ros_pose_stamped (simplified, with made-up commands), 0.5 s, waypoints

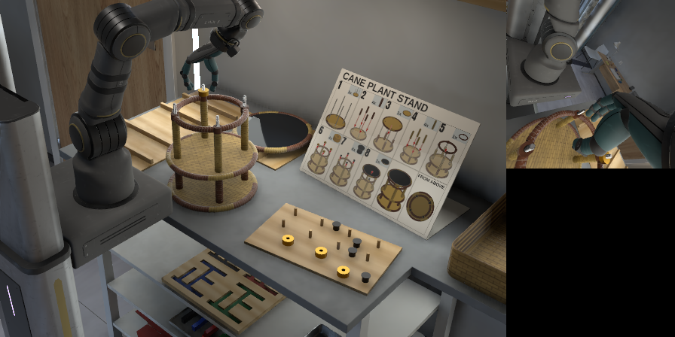R 326 -46 315, 0 0 -100, -50 87 0, 42, tips 13 12 104, 18 66 106, 3 66 105. Base. Camera -667 -1115 1005, 63 57 -53, 67 -74 1
pose: {position: {x: 0.3264, y: -0.0464, z: 0.3152}, orientation: {x: -0.257, y: 0.966, z: 0.000, w: 0.000}}
gripper: {position: 0.0418}
thumb: {thumb_x: 0.0125, thumb_y: 0.0119, thumb_z: 0.1042}
index: {index_x: 0.0183, index_y: 0.0662, index_z: 0.1055}
middle: {middle_x: 0.0033, middle_y: 0.0665, middle_z: 0.1054}
base: {forward: 0.0000, left: 0.0000, turn_left: 0.000}

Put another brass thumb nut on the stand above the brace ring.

pose: {position: {x: 0.3265, y: -0.0464, z: 0.3152}, orientation: {x: -0.257, y: 0.966, z: 0.000, w: 0.000}}
gripper: {position: 0.0413}
thumb: {thumb_x: 0.0120, thumb_y: 0.0121, thumb_z: 0.1037}
index: {index_x: 0.0182, index_y: 0.0669, index_z: 0.1047}
middle: {middle_x: 0.0036, middle_y: 0.0661, middle_z: 0.1057}
base: {forward: 0.0000, left: -0.1493, turn_left: 0.002}
